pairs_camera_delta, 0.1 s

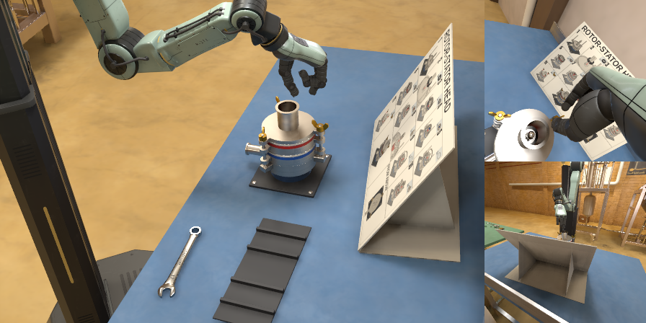R 142 -167 1571, 6 77 63, 98 -18 13, 9, tips 26 37 148, 20 79 150, 8 52 90, -13 48 80. Base. Camera 1110, -9 -78 -62

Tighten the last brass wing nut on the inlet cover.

position x=-38 y=-28 z=-5 rotation rx=-0.6 ry=+0.6 rz=-0.7 grip=+3 thumb thumb_x=-7 thumb_y=-3 thumb_z=+0 index index_x=+0 index_y=+0 index_z=+0 middle middle_x=+0 middle_y=+0 middle_z=+0 ring ring_x=+0 ring_y=+0 ring_z=+0 | base forward=+0 left=+0 turn_left=+0.0
